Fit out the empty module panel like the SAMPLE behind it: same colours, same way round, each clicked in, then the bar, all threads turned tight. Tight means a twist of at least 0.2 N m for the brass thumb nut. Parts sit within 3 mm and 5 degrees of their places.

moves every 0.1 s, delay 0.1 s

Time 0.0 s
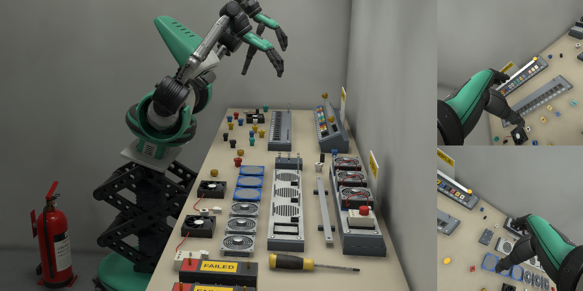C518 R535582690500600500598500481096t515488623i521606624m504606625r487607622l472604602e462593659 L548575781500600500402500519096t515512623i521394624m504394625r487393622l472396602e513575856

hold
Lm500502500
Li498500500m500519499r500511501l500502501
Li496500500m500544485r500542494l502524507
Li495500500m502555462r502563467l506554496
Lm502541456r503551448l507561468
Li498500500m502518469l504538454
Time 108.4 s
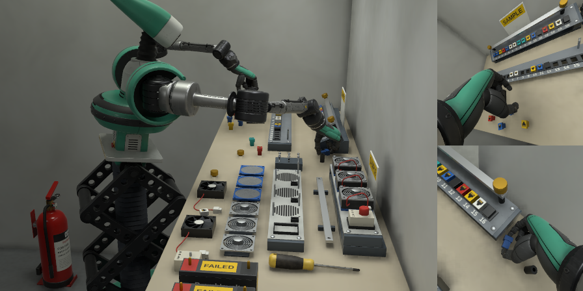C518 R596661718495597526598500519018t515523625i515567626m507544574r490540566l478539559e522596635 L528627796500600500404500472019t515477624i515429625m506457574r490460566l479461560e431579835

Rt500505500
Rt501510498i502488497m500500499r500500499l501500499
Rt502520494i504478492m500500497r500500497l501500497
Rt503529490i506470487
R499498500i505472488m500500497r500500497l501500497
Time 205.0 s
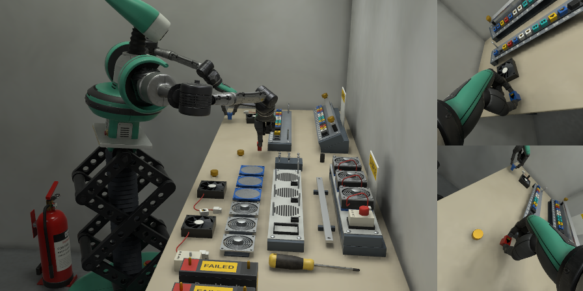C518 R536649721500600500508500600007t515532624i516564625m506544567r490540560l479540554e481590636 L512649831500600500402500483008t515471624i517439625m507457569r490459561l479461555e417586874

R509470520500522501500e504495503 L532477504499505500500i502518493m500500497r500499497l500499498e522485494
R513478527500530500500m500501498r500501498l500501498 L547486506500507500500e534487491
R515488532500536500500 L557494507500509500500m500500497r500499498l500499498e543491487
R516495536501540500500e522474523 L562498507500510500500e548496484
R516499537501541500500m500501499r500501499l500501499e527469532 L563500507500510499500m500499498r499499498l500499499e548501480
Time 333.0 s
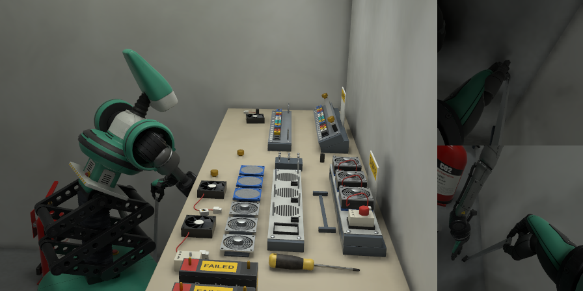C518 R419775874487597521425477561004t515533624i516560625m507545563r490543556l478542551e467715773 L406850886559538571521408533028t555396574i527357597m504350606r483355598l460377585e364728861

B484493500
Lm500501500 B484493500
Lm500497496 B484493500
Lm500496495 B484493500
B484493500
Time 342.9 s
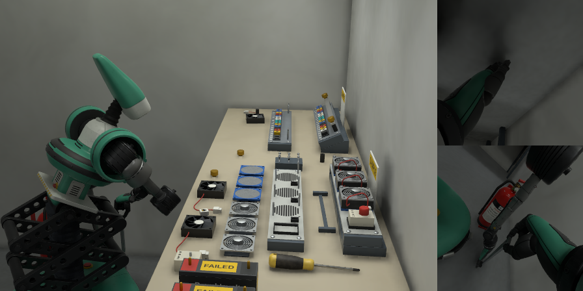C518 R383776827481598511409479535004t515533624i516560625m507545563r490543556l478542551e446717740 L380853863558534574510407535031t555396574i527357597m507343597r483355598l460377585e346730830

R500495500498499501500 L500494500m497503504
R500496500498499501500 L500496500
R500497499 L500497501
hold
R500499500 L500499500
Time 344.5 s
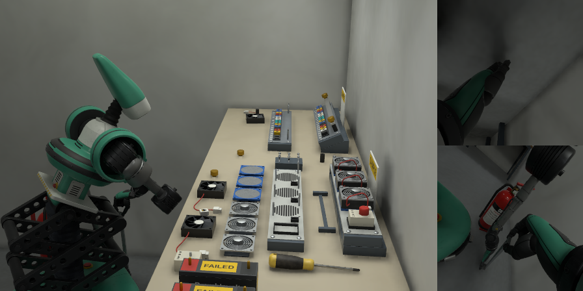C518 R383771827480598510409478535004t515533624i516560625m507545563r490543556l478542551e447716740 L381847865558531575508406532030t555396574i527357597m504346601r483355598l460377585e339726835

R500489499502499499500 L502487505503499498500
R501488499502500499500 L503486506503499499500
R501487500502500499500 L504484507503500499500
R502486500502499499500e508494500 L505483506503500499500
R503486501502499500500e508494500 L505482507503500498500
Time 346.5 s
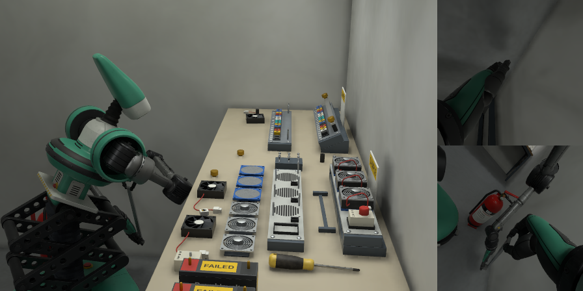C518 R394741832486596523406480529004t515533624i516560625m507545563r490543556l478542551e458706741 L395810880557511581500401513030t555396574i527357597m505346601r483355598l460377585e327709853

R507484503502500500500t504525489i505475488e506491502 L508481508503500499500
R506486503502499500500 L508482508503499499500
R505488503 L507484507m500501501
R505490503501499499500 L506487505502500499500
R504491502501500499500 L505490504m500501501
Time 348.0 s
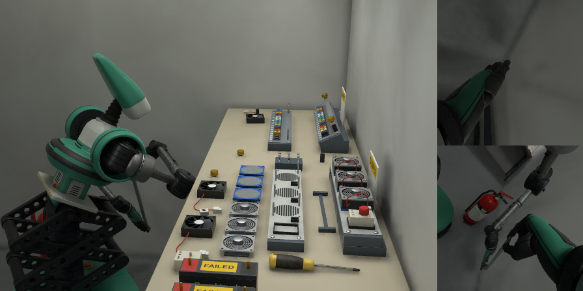C518 R399730835488595527406480527004t516533624i516560625m507545563r490543556l478542551e462701742 L401796887557504582496400507029t555396574i527357597m505347601r483355598l460377585e327703858

Lm500500501
hold
Lm500501502
Lm500502503
Lm500503504
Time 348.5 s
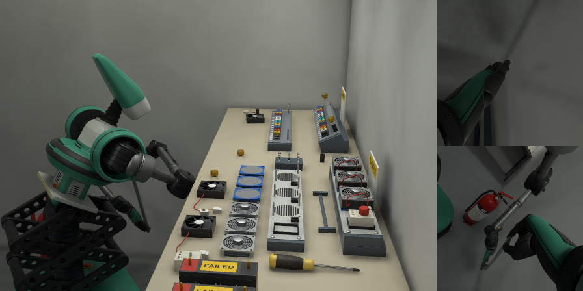C518 R399730835488595527406480527004t516533624i516560625m507545563r490543556l478542551e462701742 L402796887557504582496400507029t555396574i527357597m505347601r483355598l460377585e327703858

Lm500502503
R500498500t501525490 L500499500
Re497502500 L500498500m500500501
R500498500 Lm500499499
R499498500 L500498500
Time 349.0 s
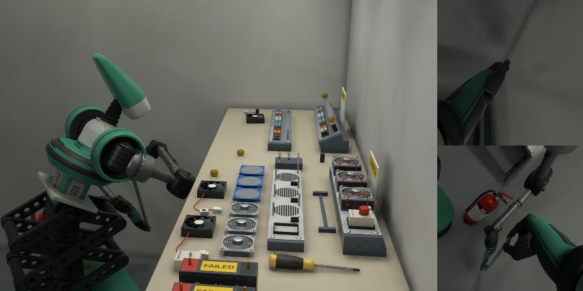C518 R399730835488596527406480527004t515533624i516560625m507545563r490543556l478542551e461701742 L402796887557504582496400507029t555396574i527357597m505348603r483355598l460377585e327702858

R500497500e496501500 L500498500m499499499
Re495501499 L500497500
R500497499 L500497500
R500497499 L500498500m500500499e498501496
R500496500e496499499 L500497500m501499499e497500495
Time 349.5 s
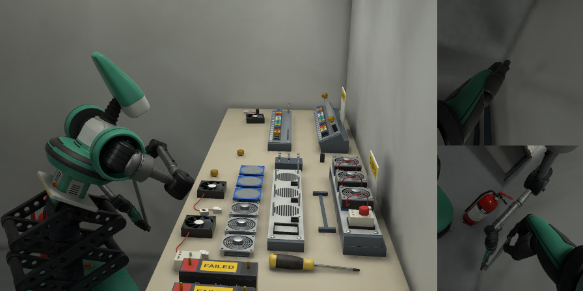C518 R399729835488595527406480527004t515533624i516560625m507545563r490543556l478542551e460701742 L402795887557504582496400507030t555396574i527357597m504346601r483355598l460377585e326702858

R500496500e495499499 L500496500m501500500e498498496
R499496499e496499499 L499496500501500500500m501502502e499498498
R500496499e497498499 L499496500m500503503e499498498
R500496500e497497499 L500496500e499497498
R500496500e496496500 L501495500e499497498
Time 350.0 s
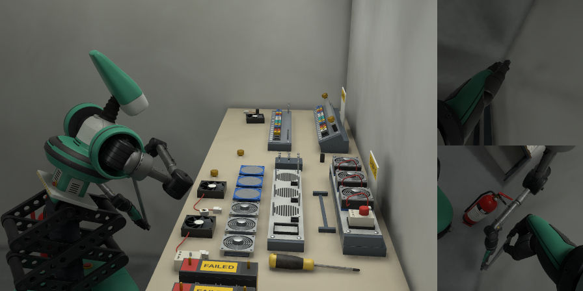C518 R399728835488595527406480527004t515533624i516560625m507545563r490543556l478542551e458701742 L401793887557503582496400506029t555396574i527357597m504346601r483355598l460377585e325701856

R500496499e496496499 L500496500m500501501e499497497
R500495499e496496499 L500496500e499497497
R500494500e496496499 L500495500e499496498
R499494500e496496500 L500495500m500501501e499496498
R499495500e496495499 L500495500e499496498
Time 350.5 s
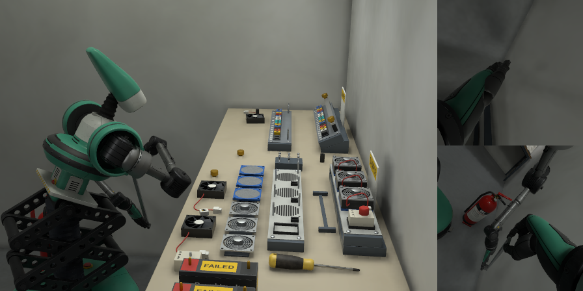C518 R399725835488595527406480527004t515533624i516560625m507545563r490543556l478542551e456698741 L402791887557503582496400506029t555396574i527357597m504347602r483355598l460377585e325699855

R500495500e496495499 L500494500e499496497
R500494500e496495499 L500494500m500501502e499496497
R500494499e496495499 L500494500e499496497
R499494499e496494499 L500494500m500501501e499496497
R500494499e496494499 L499494500m501500500e499495497
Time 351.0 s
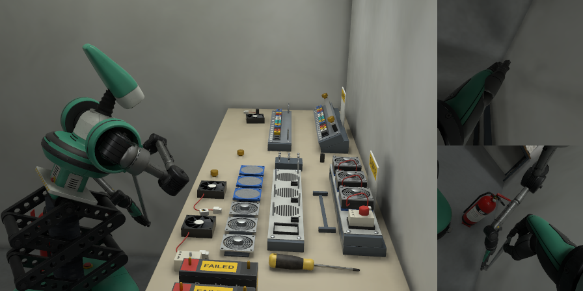C518 R399723835488595527406480527004t515533624i516560625m507545563r490543556l478542551e454696740 L402788887557503582496400506029t555396574i527357597m504347603r483355598l460377585e324696853

R500494500e496494500 L499495500e499495497
R500494500e496494500 L500495500e499496498
R500493500e496494499 L500494500m500501501e499495498
R500493500e496494499 L500493500m500501500e499495497
R500493500e496493499 L500493500e499495497
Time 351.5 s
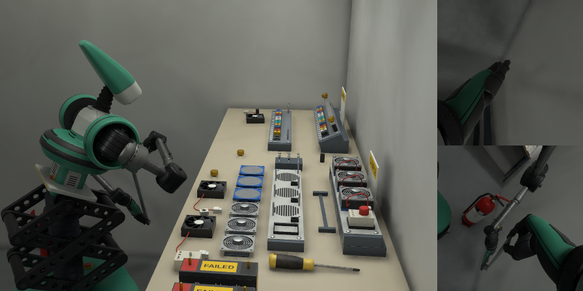C518 R399720835488595527406480527004t515533624i516560625m507545563r490543556l478542551e452692740 L402785887557503582496400506029t555396574i527357597m505347602r483355598l460377585e323694852

R500494499e496493499 L500494500m499501501e500495497
R500494499e496494499 L500494500e500495497
R500494499e496494499 L500494500e499495497
R500494500e496494500 L500494499e499495497
R500494500e496493500 L500494500e499495498
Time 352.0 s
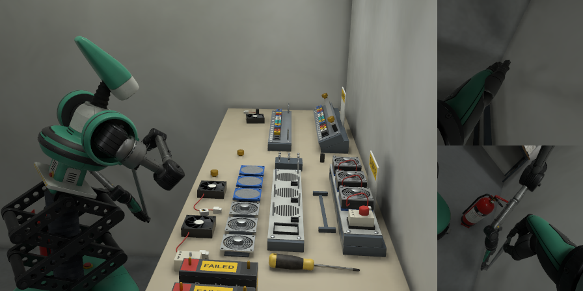C518 R399717835488595527406480527004t515533624i516560625m507545563r490543556l478542551e450689739 L402782887557503582496400506029t555396574i527357597m504347602r483355598l460377585e323691851

R499494500e496493499 L500494500e499495497
R499493499e496493499 L500494500e499495497
R500493499e496494499 L500494500e499495498
R500494499e497494499 L500494500m501500501e500495498
R500494500e497494500 L500494500e499495498
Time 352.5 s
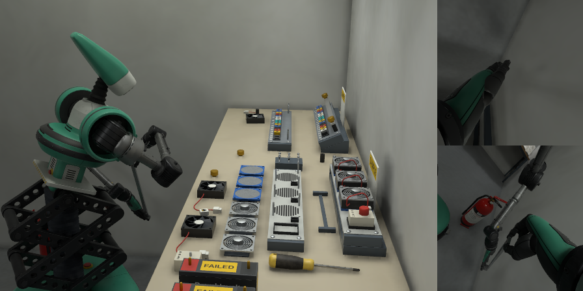C518 R399714835488595527406480527004t515533624i516560625m507545563r490543556l478542551e448686739 L402780887557503582496400506029t555396574i527357597m504347602r483355598l460377585e323689850

R500494500e496494500 L500494500e499495497
R500494500e496495500 L499494500m500503503e499496497
R500494500e496494500 L500494500m500504504e500495498
R500494500e497494500 L500495500m500503503e500496498
R500494499e497495499 L500495500m500499499e500496498
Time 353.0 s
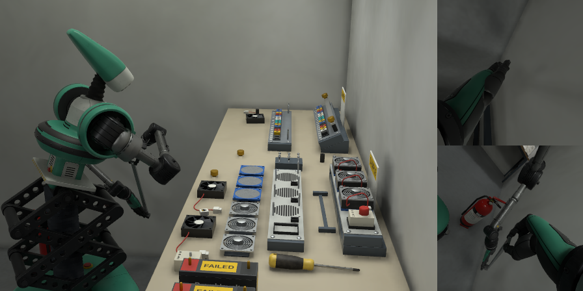C518 R399711835488596527406480527004t515533624i516560625m507545563r490543556l478542551e446683738 L402777887557503582496400506028t555396574i527357597m505348604r483355598l460377585e322686848

R499495499t504525490e497495499 L500495500m500498498e499496498
R499495500e497495500 L500495500m500499498e500496498
R500495500e496495500 L500495500m500500499e500496498
R500495500e497496500 L499496500m500499498e500497498
R500495499e497496500 L500496500e499497498
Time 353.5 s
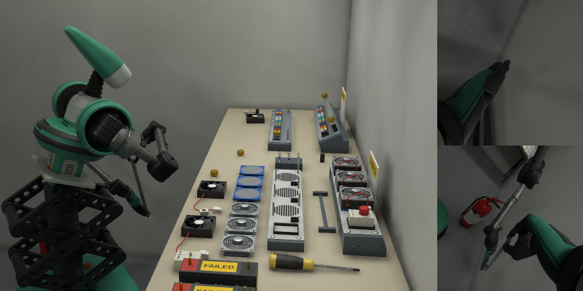C518 R399709835488595527406480527004t516533624i516560625m507545563r490543556l478542551e444681738 L402775887557503582496400506029t555396574i527357597m505347602r483355598l460377585e322684847

R500496499e497497500 L500496500m499500500e499497498
R500496500e497496500 L500495500e499497498
R499496500e497496500 L499496500m500501501e500497498
R500496500e497497500 L500496500e500497499
R500496499e498498500 L500497499m501501502e500498499
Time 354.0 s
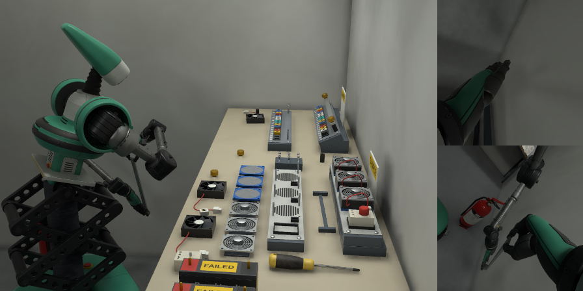C518 R399707835488595527406480527004t516533624i516560625m507545563r490543556l478542551e442679738 L401773887557503582496400506030t555396574i527357597m504346600r483355598l460377585e322682846

R500497499e498498500 L500497499m500501502e500499498
R500497500e498498500
R500497500e498498500 L500497500m500502502
Re498499500 L500498500
R500498500 L500498501500499500500
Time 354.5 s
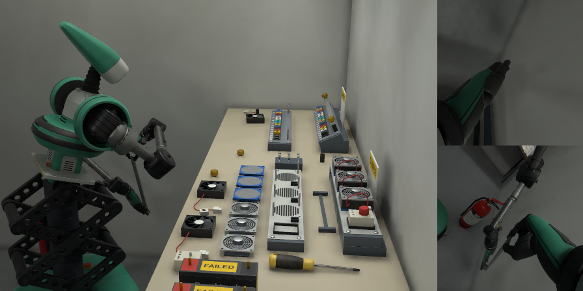C518 R399706835488595527406480527004t516533624i516560625m507545563r490543556l478542551e441678737 L401772886557503582496400506029t555396574i527357597m504347602r483355598l460377585e322681845

R500498500 L500498500
hold
R500497499
R500498499t501525490e496500500
Re496501500
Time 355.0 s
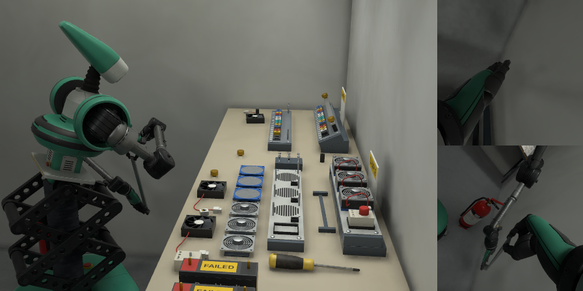C518 R399705835488595527406480527004t516533624i516560625m507545563r490543556l478542551e441678737 L401771886556503582496400506029t555396574i527357597m504347602r483355598l460377585e322681845

hold
Lm501500501
hold
hold
Lm500503503
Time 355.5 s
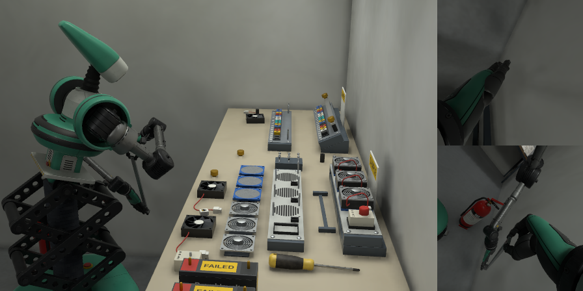C518 R399705835488595527406480527004t515533624i516560625m507545563r490543556l478542551e440678737 L401771886556503582496400506030t555396574i527357597m505346602r483355598l460377585e322681845

Lm500504504
Lm500503503
Lm500499499
hold
Lm500499498
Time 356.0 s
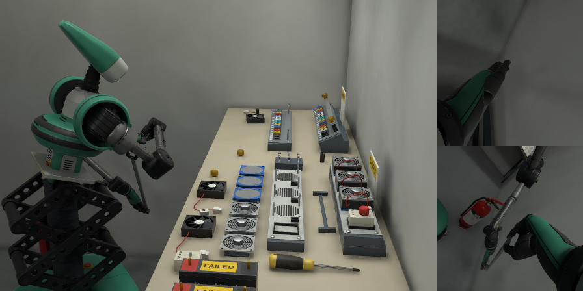C518 R399705835488595527406480527004t515533624i516560625m507545563r490543556l478542551e440678737 L401771886556503582496400506029t555396574i527357597m505348604r483355598l460377585e322681845

hold
L500499500m499499498
R500498500 L500498500
Lm499500500e498500497
Lm500501501
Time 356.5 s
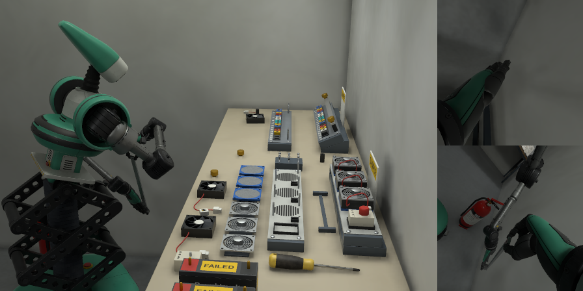C518 R399705835488595527406480527004t515533624i516560625m507545563r490543556l478542551e440678737 L401771886557503582496400506030t555396574i527357597m504346600r483355598l460377585e322681845

R499498499 L500498500
R499498499t504525490
R500498500e496499500 L500498500m501501502
R501497500e495498500 L500498500
L500497500
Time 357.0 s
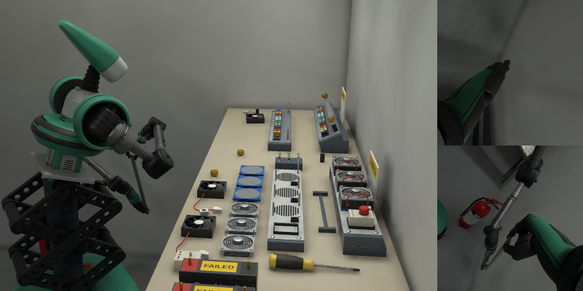C518 R399705835488596527406480527004t516533624i516560625m507545563r490543556l478542551e439677737 L402770887556503582496400506030t555396574i527357597m504346601r483355598l460377585e321680844

R500497499 L500498499
R500497500 L500498500m500501501
R500496500e498496500 L500497500e499498498
Re497495500 L500496500m500501501e500497497
R499496499 L500496500e500497497
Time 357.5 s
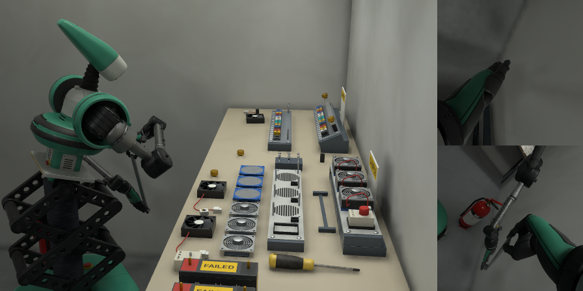C518 R399703835488595527406480527004t516533624i516560625m507545563r490543556l478542551e438676737 L402769887557503582496400506029t555396574i527357597m505347602r483355598l460377585e321679844

R499497499 L500498500e500498498
R500496500 L500497500e499497499
R500496500 L500496500e499497499
R500496500 L499496500e499497499
R500496500 L500496500e500496499
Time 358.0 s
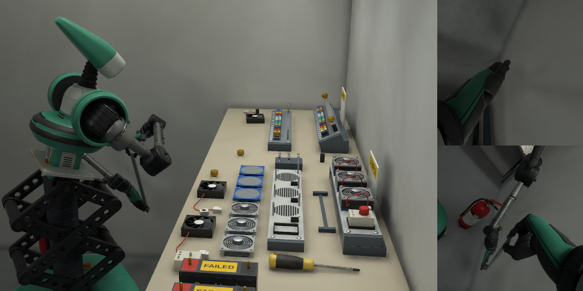C518 R399702835488595527406480527004t516533624i516560625m507545563r490543556l478542551e438674737 L402768887557503582496400506029t555396574i527357597m505347602r483355598l460377585e321678843

R500496500 L500496500e500496499
R500496499e496496500 L500495500e500496498
R500495499e496497500 L500496500e500496498
R500494500e497496500 L500495500m500501500e500496499
R500495500e498495500 L500496500e500496499
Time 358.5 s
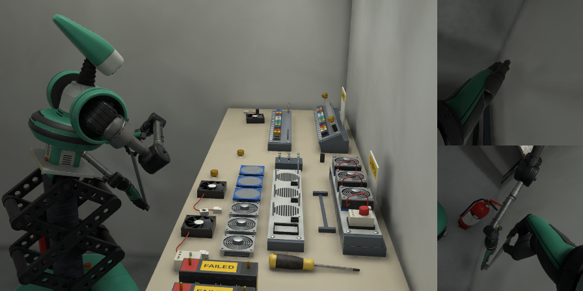C518 R399700835488595527406480527004t516533624i516560625m507545563r490543556l478542551e436672737 L402766887556503582496400506029t555396574i527357597m505347602r483355598l460377585e321676842

R500495500e498495500 L500495500e500496498
R500495499e498494500 L500495500m499500500e500496498
R500495499e498494499 L500495500m500499500e500496498
R500495499e498494500 L500495500m500499500e500495498
R500495500e497494500 L500495500m500501501e500495499
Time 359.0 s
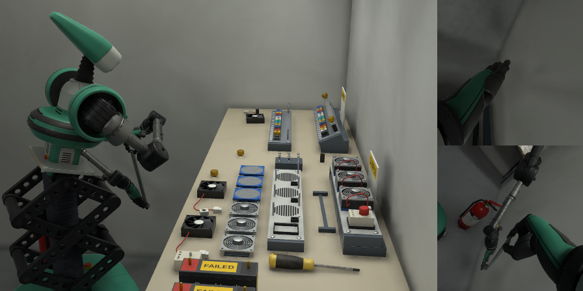C518 R399697835488595527406480527004t516533624i516560625m507545563r490543556l478542551e435669737 L402763887557503582496400506030t555396574i527357597m504346601r483355598l460377585e321674842

R500494500e497494500 L500495500m500502502e500495499
R500494500e498494500 L500494500m500502502e500495498
R500494500e498494500 L500494500m500502502e499495498
R499494500e498494500 L500494500m500502502e500495498
R499494499e498493500 L500494500m500502502e500495499
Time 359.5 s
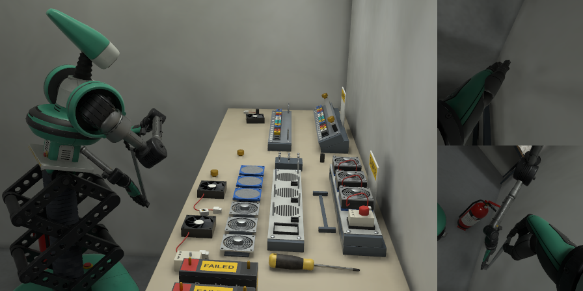C518 R399695835488595527406480527004t516533624i516560625m507545563r490543556l478542551e434666737 L402761887557503582496400506029t555396574i527357597m504347602r483355598l460377585e321671841

R500494499e498493500 L500494500m501502502e500495499
R500494499e497493500 L500494500e500495498
R500494500t502525490e497493500 L500494500m501501502e500495498
R500494500e497493500 L500494500m500501502e500495498
R500494500e498493500 L500495499m500500501e500495499
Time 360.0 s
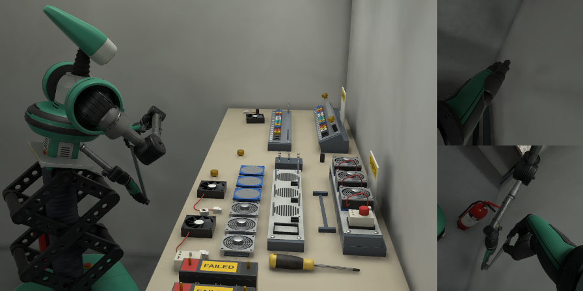C518 R399692835488595527406480527004t516533624i516560625m507545563r490543556l478542551e433662737 L402758887557503582496400506028t555396574i527357597m505348604r483355598l460377585e321669840

R500493500e498493500 L500494500m500499499e500494499
R500493500e498493500 L500494500e500494499
R500493499e497493500 L500494500m500499499e500494498
R499494499e497493500 L500494500e500495498
R500494499e498493500 L500493500m500499500e500494498
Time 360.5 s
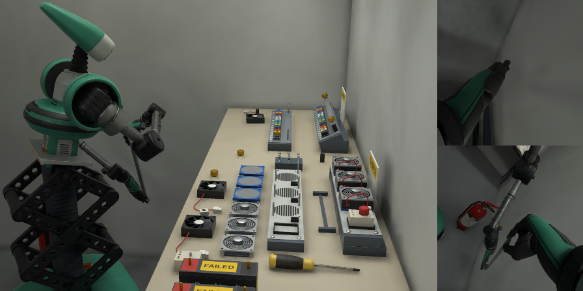C518 R399689835488595527406480527004t516533624i516560625m507545563r490543556l478542551e431658737 L402755887557503582496400506029t555396574i527357597m505346602r483355598l460377585e321666839

R500494500e498493500 L500494500e500494499
R500493500e498493500 L500494500m500502502e500494499
R500493500e498493500 L500494500m500504504e500494498
R500493499e498493500 L500494500m499499499e500494498
R500494499e497493500 L500493500m499497495e500494498
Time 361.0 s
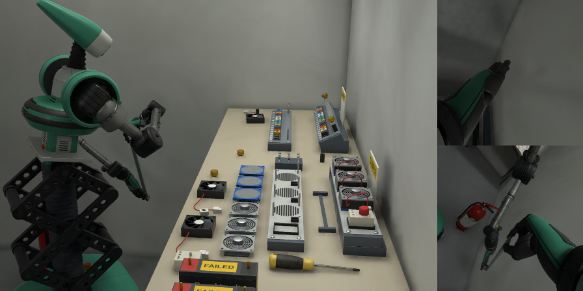C518 R399686835488595527406480527004t516533624i516560625m507545563r490543556l478542551e430655736 L402752887557503582496400506027t555396574i527357597m505350607r483355598l460377585e321663838

R500494500e497493500 L500493500m500496494e500494498
R500493500e498493500 L500494500m500498496e500494498
R499493499e498493500 L500494500m500498496e500495499
R500494499e498493500 L500494499m500497495e500494499
R500494500e498493500 L500494500m501497494e500494499
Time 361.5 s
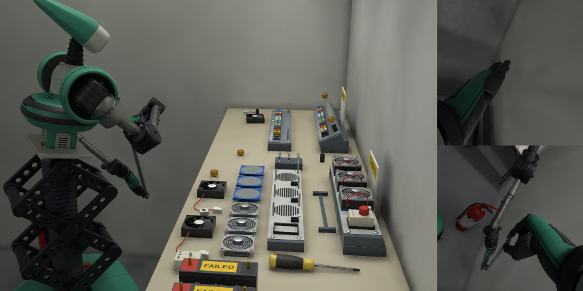C518 R399683835488595527406480527004t516533624i516560625m507545563r490543556l478542551e429652736 L402749887557503582496400506029t555396574i527357597m504348604r483355598l460377585e321660838

R500494500e498493500 L500494500m501497494e500495498
R500494500e498494500 L500494500m501498494e500495498
R500493499e497494500 L500494500m500498494e500494499
R499493499e498494500 L500494500e500494499
R499493500e498493500 L500494500m500497494e500495499
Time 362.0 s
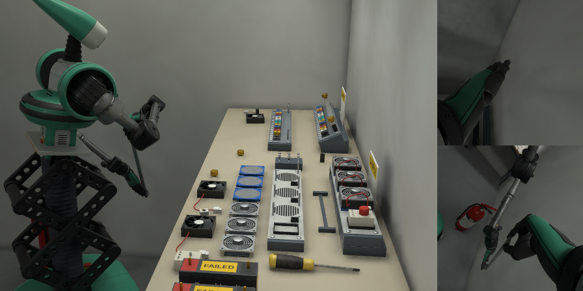C518 R399680835488596527406480527004t516533624i516560625m507545563r490543556l478542551e428648736 L402746887557503582496400506030t555396574i527357597m504345598r483355598l460377585e321657837

R500494500e498493501 L500494500m500499498e499495499
R500494500e498494500 L500494500e500495499
R500494500e498494500 L500494500m500501502e500495499
R500494500e498494500 L500495500m500502503e500495499
R500494499e498494500 L499495500m500502504e500495499
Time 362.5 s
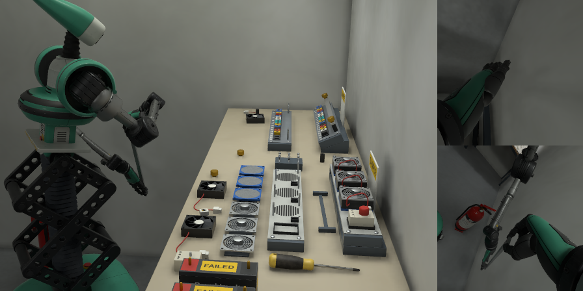C518 R399677835488595527406480527004t516533624i516560625m507545563r490543556l478542551e427645736 L402743887557503582496400506031t555396574i527357597m504343594r483355598l460377585e321654836

R500495499e498494500 L500495500m500502504e500495499
R500495500e498494500 L500494500m500502504e500495499
R500495500e498494500 L500495500e500495499
R500494500e498495500 L500495500m500502503e499496499
R500494499e498495500 L500495499m500502503e499496499
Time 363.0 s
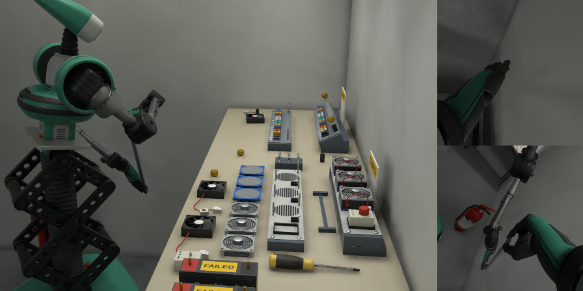C518 R399675835488595527406480527004t516533624i516560625m507545563r490543556l478542551e426642736 L401741887557503582496400506030t555396574i527357597m504345599r483355598l460377585e321652836

R500495499e498495500 L500495499m500502504e499496499
R500495500e498494500 L500495500m500503504e500495499
R500495500e498495500 L500496500m500503504e500496499
R500495500e498495500 L500495500e500496499
R500496499e499496500 L500496500e500496499
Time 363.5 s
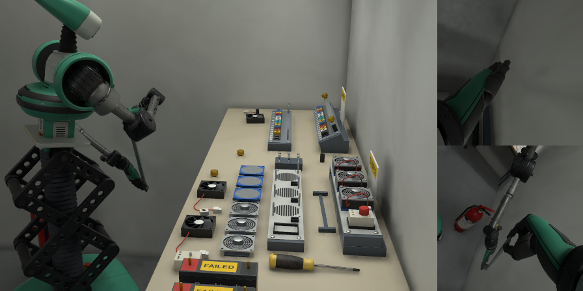C518 R399673835488595527406480527004t516533624i516560625m507545563r490543556l478542551e425639736 L402739887557503582496400506029t555396574i527357597m504348603r483355598l460377585e321650835

R500495499e499496500 L500496500e500496499
R500496499t501525490i505474488e499496500 L500496500e500497499
R499496500e498496501 L500496500e499496499
R499496500e498496501 L500496500m501500500e499497500
R500496500e499497500 L500496500e499497500
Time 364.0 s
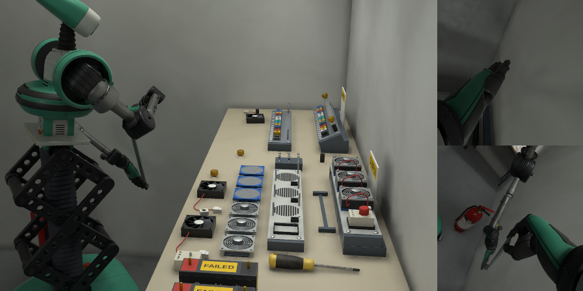C518 R399671835488595527406480527004t514533624i516560625m507545563r490543556l478542551e424637736 L402737887557503582496400506029t555396574i527357597m504348604r483355598l460377585e321648835

R500496500e499497500 L500496500m500499499e499497500
R500496499e498497500 L500497500e500497499
R500496499e498497500 L500497500e500497499
R500497500e499497500 L500497500e500497499
R500497500e499497501 L500497500m500500499e500498500
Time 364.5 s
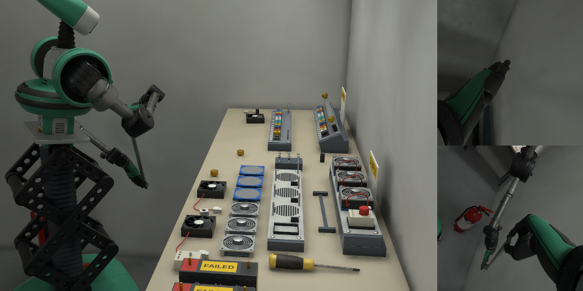C518 R399669835487595527406480527004t514533624i516560625m507545563r490543556l478542551e423636736 L402735887557503582496400506029t555396574i527357597m504346602r483355598l460377585e321647835

R500497500t505525490e499498500 Le499498500
R500497499e499498500 L500498500m500501500
L500497500m500501501
R500497500 Lm500500501
hold
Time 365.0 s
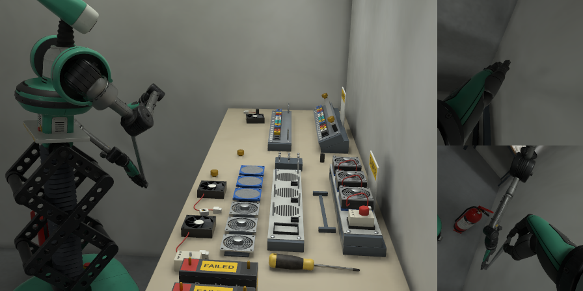C518 R399668835488595527406480527004t515533624i516560625m507545563r490543556l478542551e423635736 L402734887557503582496400506029t555396574i527357597m504346601r483355598l460377585e321646835

L500498500m500501502
R500498500
Lm500501501
R500498499
L500499500
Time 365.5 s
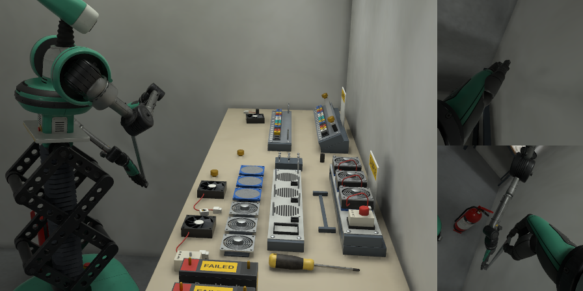C518 R399668835488595527406480527004t515533624i516560625m507545563r490543556l478542551e423635737 L401734887557503582496400506029t555396574i527357597m504346602r483355598l460377585e321646835

Lm500501501
Re496498501 Lm500502502
hold
hold
hold
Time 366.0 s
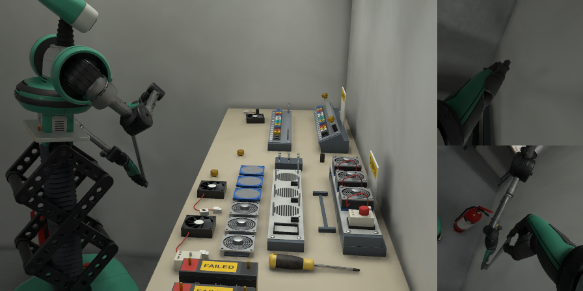C518 R399668835488595527406480527004t515533624i516560625m507545563r490543556l478542551e422634737 L402734887557503582496400506029t555396574i527357597m504347603r483355598l460377585e321645834

R500499500
hold
R500498499 L500498500
R500496499e505498498 L501496499m500499500
R502493498501500499500e509497497 L503492499
